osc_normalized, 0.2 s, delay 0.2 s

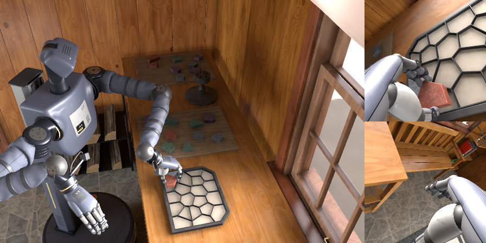R 404 -416 1086, 0 0 -100, 96 -29 0, 96, tips 15 -12 123, 21 106 124, 4 106 125, -13 107 122, -28 104 102. L 532 -4 884, 0 1 -100, -74 -67 -1, 43, tips 15 -15 124, 25 -73 125, 6 -73 125, -10 -43 56, -22 -42 51. Base. Camera 940 -1029 2143, -25 72 -64, 94 33 0

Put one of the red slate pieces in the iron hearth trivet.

[0.000, 0.000, 0.000, 0.000, 0.000, 0.000, -1.00, 0.000, 0.000, 0.000, 0.000, 0.000, 0.000, 0.000, 0.000, 0.000, 0.000, 0.000, 0.000, 0.000, 0.000, 0.000, -0.012, -0.005, -0.045, 0.036, 0.027, 0.029, 0.41, 0.000, 0.000, 0.000, 0.000, 0.000, 0.000, 0.000, 0.000, 0.000, 0.000, 0.000, 0.000, 0.000, 0.000, 0.000, 0.000, 0.000, 0.000]
